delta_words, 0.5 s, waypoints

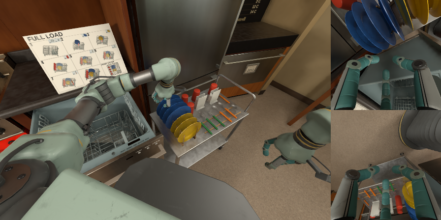R 400 478 175, 0 100 0, -94 0 34, 34, tips 0 -25 146, 22 12 146, -21 12 147. L -14 485 499, -12 97 22, 45 25 -86, 35, tips 0 26 147, 22 -13 147, -22 -13 146. Base. Head 20 48. Camera 918, 0 74 67, 100 0 0

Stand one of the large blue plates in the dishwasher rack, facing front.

R right 1 open 1t500500500i500500501m500500500 L right 97 down 1 away 10 tipnear 2 ccw 3 tipright 1 open 1t500500500i500500500m500500500 B500500500
